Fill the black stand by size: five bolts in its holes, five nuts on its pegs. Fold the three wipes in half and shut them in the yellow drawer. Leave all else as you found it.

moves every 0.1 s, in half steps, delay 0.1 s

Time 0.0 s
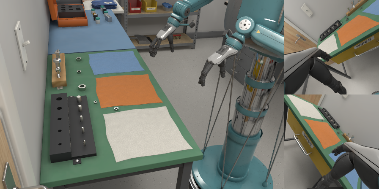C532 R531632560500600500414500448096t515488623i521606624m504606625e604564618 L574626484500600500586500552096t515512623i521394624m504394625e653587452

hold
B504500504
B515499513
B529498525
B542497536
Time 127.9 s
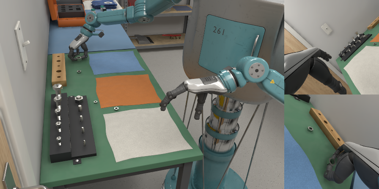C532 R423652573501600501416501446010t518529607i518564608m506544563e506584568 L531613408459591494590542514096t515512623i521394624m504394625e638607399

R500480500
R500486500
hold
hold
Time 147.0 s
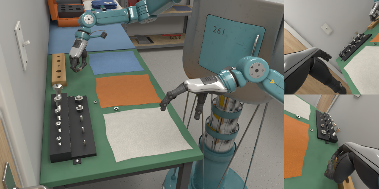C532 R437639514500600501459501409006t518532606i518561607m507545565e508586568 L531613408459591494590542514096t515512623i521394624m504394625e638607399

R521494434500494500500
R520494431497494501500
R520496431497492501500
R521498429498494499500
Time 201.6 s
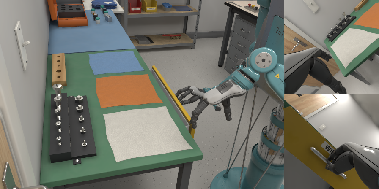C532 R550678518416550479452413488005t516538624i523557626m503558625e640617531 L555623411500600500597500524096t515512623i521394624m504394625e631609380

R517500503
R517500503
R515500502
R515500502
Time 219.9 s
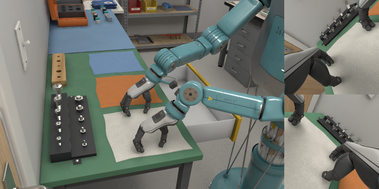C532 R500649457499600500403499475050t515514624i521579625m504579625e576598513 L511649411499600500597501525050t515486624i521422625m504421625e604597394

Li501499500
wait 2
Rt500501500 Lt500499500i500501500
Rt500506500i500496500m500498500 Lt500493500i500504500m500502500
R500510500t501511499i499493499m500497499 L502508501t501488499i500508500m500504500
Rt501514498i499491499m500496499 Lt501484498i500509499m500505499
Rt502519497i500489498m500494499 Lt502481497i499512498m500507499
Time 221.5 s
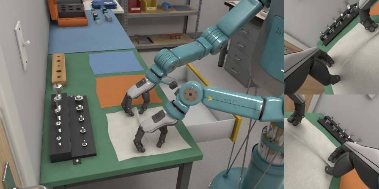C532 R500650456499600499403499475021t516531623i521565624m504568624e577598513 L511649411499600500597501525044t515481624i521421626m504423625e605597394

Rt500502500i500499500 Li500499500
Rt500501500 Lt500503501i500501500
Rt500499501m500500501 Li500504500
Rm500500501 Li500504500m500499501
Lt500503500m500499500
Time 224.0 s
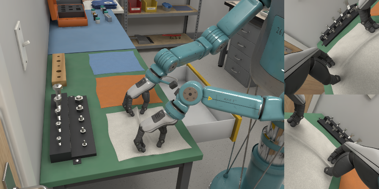C532 R500649456499600499403499475020t515528625i521561626m504563626e576598513 L511649411499600500597501524035t514481625i521434626m504428626e604597394

Rt500504500i500494500m500494500 Lt501492499i500506499m500501499
R499510502t500501499i500493499m500494499 Lt501492499i500506500
Ri500493499m500494499 Lt500492499i500506500
R499508502i500494499m500494499 Lt500498500
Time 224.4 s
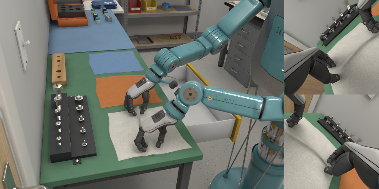C532 R500649456499600499403499475012t515528625i521554625m504557625e576598513 L511649411499600500597501524028t515477625i521440626m504429625e604597394

R499508502i500495500m500495500 Li500507500
Ri500496499m500495500 Li500507499
R499510502i500496499m500495500 L503508499i500508499
Rm500495500 Lt501488497i499508496m500503499
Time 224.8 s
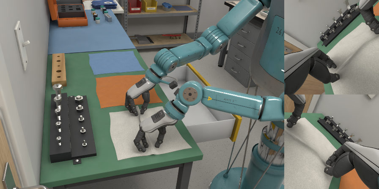C532 R499649456499600499403499475008t515527624i521548624m504551626e576598513 L511649411498600500597502525024t515476625i521445626m504429625e604597394

Rt501509499m500498499 Lt502476493i499515493m501508498
Rt502520495i499492497m500495497 L500510500t504466487i498519490m501511496
Rt503529489i498485492m501491494 Li499514493
Rt504531487i497481490m501489494 L500506500t503474489m500506498
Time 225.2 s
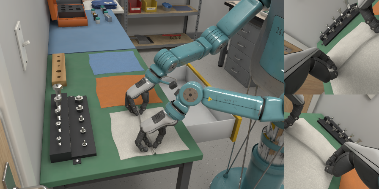C532 R499649456499600499403499475000t515533624i522546624m504549625e577598513 L511650411499600500597501525005t515465622i521452623m505438622e604597394

Rt504530487i497480489m501490495 Li498516492m500503500
Lt506476490i499518492
Rt504531487m501491496 L501508498t507478491i499519491m500503500
Rt504531486 L501510498i497519491m500503500
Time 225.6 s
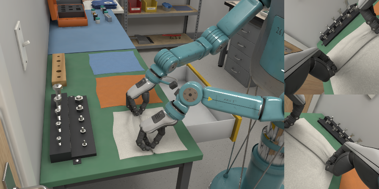C532 R500649456499600499403499475000t515534624i521547624m504546623e577598513 L511650411499600500597501524000t511455619i521454623m505442622e604597394

R501510503m501491495 Lt506487494i498515492m500505499
Lt506486493
Lt506485493i498514492m500505498
Rt504531486 Li498515492m500505498
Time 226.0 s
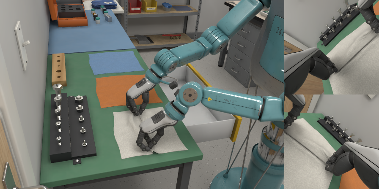C532 R500649456499600499403499475000t515535624i521547624m504545623e577598513 L511650411498600500597502524000t511451618i520459622m505443623e604597394

hold
Lt507484492m500505498
Lm500505498
L501506498
R498506503 L501502498m500505498
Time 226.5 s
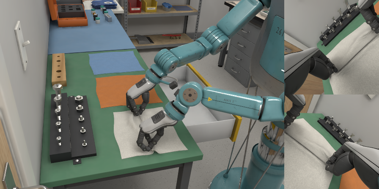C532 R500649456499600499403499475000t515535624i521547624m504545623e577598513 L511650411499600500597501524000t511451619i520459622m504444623e604597394

R498500503 L501498498t507483492
R500494504 L501492498
R501488503m501491496 L501486498m500506498
R499482502 L501480498
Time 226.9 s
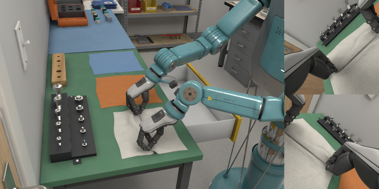C532 R500648456499600499403499475000t515536624i521547624m505545624e576598513 L511648411499600500597501525000t511449619i520460622m504444623e604597394

R498478499 L500478500
R500478500 L499476502t507484492
R500480500t504531486 L500480500
R500488500
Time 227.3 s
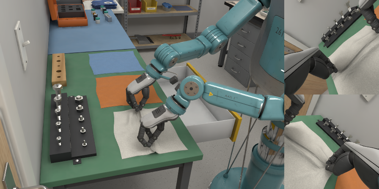C532 R500643457499600499403499475000t515536624i521547624m506545625e576598514 L511643411499600500597501525000t511449619i520460622m503444624e604597393

L500498500i499509494
hold
R500500500 L500500500i499509494
Lt506488495i500506497m501505498
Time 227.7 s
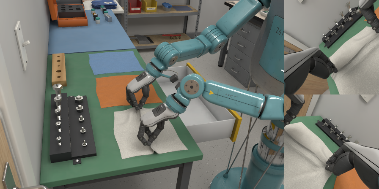C532 R500643457499600499403499475000t515536624i521547624m506545625e576597514 L511643411499600500597501525000t510449619i519460621m504443624e604597393

Lt504495498i501502500m501502499
Lt504499499i502499501m500501500
Lt503510502i503488505m500494501
Lt500527505i502474505m500489501
Lt500530505i502467504m500484501
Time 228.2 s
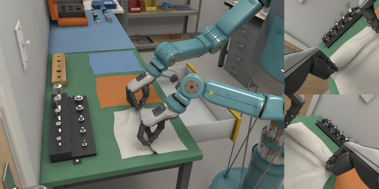C532 R500643457499600499403499475000t515536624i521547624m506545625e576597514 L511643411499600500597501525010t512464622i524443627m504435625e604597393

Lt501529503m500484501
Lt502516501i500484499m500488501
Li498492499m500493500
Li498496499
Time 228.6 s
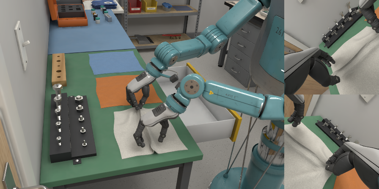C532 R500643457499600499403499475000t515536624i521547624m506545625e576597514 L511643411499600500597501525048t513485624i524422627m504421626e604597393

Lt501501500
Li499500499
hold
Lt501500500i499500499
Lm500501500
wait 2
L500502500t500499500
L500506500t501495500i500503500m500502499
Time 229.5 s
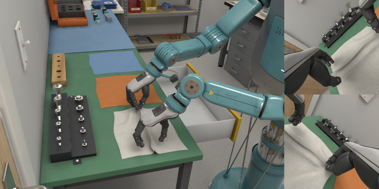C532 R500643457499600499403499475000t515536624i521547624m506545625e576597514 L511644411499600500597501525050t515485624i521421625m504421626e604597393

L500510500t500497500m500504499
L500512500t500494500i500503500m500503499
L500512500t500501500i500500501m501500500
L498510499501500498500t500501500i500501500m500500501
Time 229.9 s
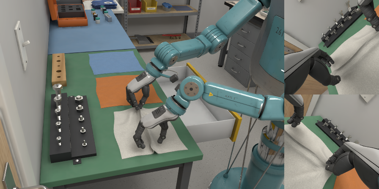C532 R500643457499600499403499475000t515536624i521547624m506545625e576597514 L511646411499600500597501524043t515482624i521423625m504424625e604597393

L498510499t500494499i500505499m500502500
L498512499t500498500i500503500m500502500
L500512500t500500501i500500501m500501500
L499510502t501491499i500505499m500504499
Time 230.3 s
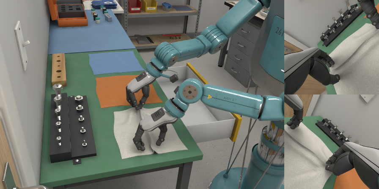C532 R500643457499600499403499475000t515536624i521547624m506545625e576597514 L511648411500600500597500525039t515480624i521426625m504425625e604597394

Lt500499500i500502500m500502500
L500502500t500494499i500505499m500502500
Lt501489498i499508499m500504500
Lt500499500i500501500m500500501
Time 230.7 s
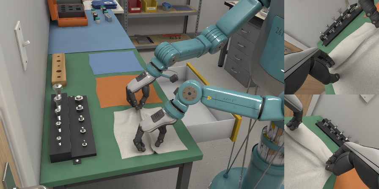C532 R500643457499600499403499475000t515536624i521547624m506545625e576597514 L511649411500600500597500525028t516473623i521432625m504428625e604597394

Lt500505501i500497501m500500501
Lm500499500
L500502500
L500504500i500499500
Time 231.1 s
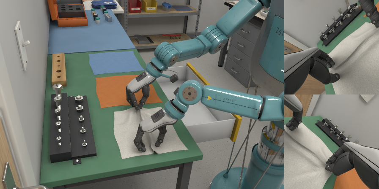C532 R500643457499600499403499475000t515536624i521547624m506545625e576597514 L511649411500600500597500525034t515477624i521429625m504429625e604597394

L500506500
L500506500
L500506500
Li500499500
hold
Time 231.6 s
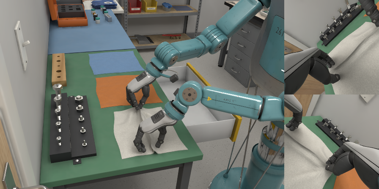C532 R500643457499600499403499475000t515536624i521547624m506545625e576597514 L511649411500600500597500525034t515478624i521430625m504429625e604597394

hold
Lt500497500i500502500m500502500
Lt500495500i500504500m500504500
hold
Lt500494500i500505500m500504500
Li500505500m500504500
Lt500493499i500505500m500504500
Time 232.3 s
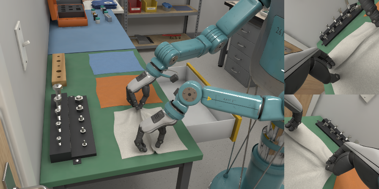C532 R500643457499600499403499475000t515536624i521547624m506545625e576597514 L511649411500600500597500525028t515477625i521434625m504434625e604597394

Lt500492499i500505500m500504500
Li500505500m500504500
Lt500495500i500506500m500504501
Lt500496500i500506499m500504500
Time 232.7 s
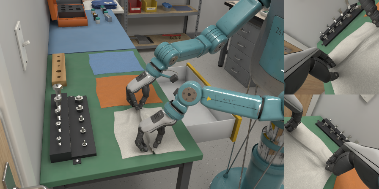C532 R500643457499600499403499475000t515536624i521547624m506545625e576597514 L510649411499600500597501525017t515469624i521438626m504438625e604597394

Lt500496500i500507499m500505500
Lt500496500i500502499m500506500
L504508500t500496500
Lt500496500
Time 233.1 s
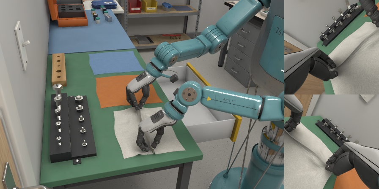C532 R500643457499600499403499475000t515536624i521547624m506545625e576597514 L510649411499600500597501524009t515465624i521441625m504442626e604597394

Lt500495500m500501499
L504508500t500495500
Lt500495500
Lt500495500
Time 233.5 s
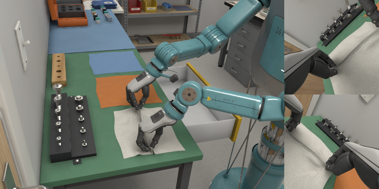C532 R500643457499600499403499475000t515536624i521547624m506545625e576597514 L510649411499600500597501524004t515460625i521441625m504442625e604597394

Lt500494500m500501500
L503508499
Lt500495499
Lt501494497i500504499m500503499
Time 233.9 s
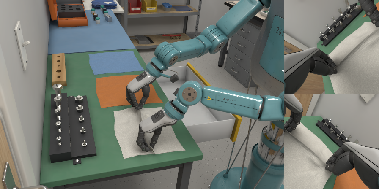C532 R500643457499600499403499475000t515536624i521547624m506545625e576597514 L511649411499600500597501524002t515458625i521440625m504441626e604597394

L501506498t501489495i499507498m501505498
Lt501486494i499509497m501506498
L503506499
hold
hold
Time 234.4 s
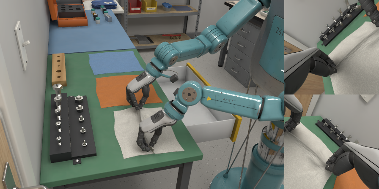C532 R500643457499600499403499475000t515536624i521547624m506545625e576597514 L510649411499600500597501524000t515456624i521442625m505443625e604597394

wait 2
R500496500t503527489i497482491m499492495 L503500499t501486494i500509497m500505498
R500492500t503524491i498484492m499493496 L503494499t501485494
R499486502501500498500t502522492i498486493 L501488498
R497484501t502521493i498487494m499494497 L500482500t501485494
